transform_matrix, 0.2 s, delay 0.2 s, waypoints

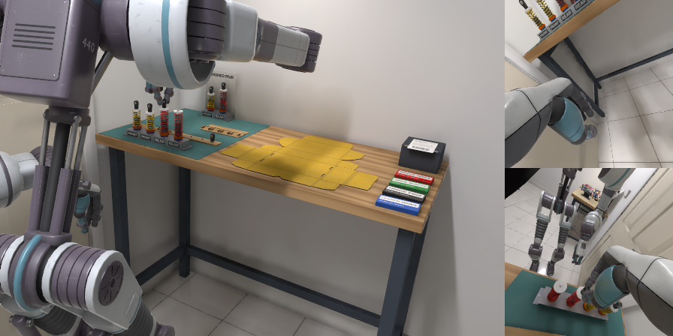R 590 60 1004, 0 -1 -100, -87 49 -1, 0, tips 21 44 153, 24 72 155, 8 54 93. L 274 169 688, 0 0 -100, -100 0 0, 20, tips 22 -38 153, 30 -78 154, 6 -78 154. Base. Camera -753 -479 1333, 92 16 -36, 19 -98 6
right matrix: -0.493 -0.870 0.004 0.590 -0.870 0.493 -0.015 0.060 0.011 -0.011 -1.000 1.004; gripper: 0.000; thumb: 0.021 0.044 0.153; index: 0.024 0.072 0.155; middle: 0.008 0.054 0.093
left matrix: 0.003 -1.000 0.001 0.274 -1.000 -0.003 0.001 0.169 -0.001 -0.001 -1.000 0.688; gripper: 0.020; thumb: 0.022 -0.038 0.153; index: 0.030 -0.078 0.154; middle: 0.006 -0.078 0.154
base: 0.000 0.000 0.000

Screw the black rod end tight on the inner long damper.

right matrix: -0.999 0.050 -0.004 0.590 0.050 0.999 -0.004 0.060 0.003 -0.004 -1.000 1.004; thumb: 0.024 0.062 0.146; index: 0.027 0.054 0.148; middle: 0.008 0.054 0.084
left matrix: 0.003 -1.000 0.005 0.273 -1.000 -0.003 0.000 0.169 0.000 -0.005 -1.000 0.689; index: 0.030 -0.078 0.155; middle: 0.006 -0.079 0.154
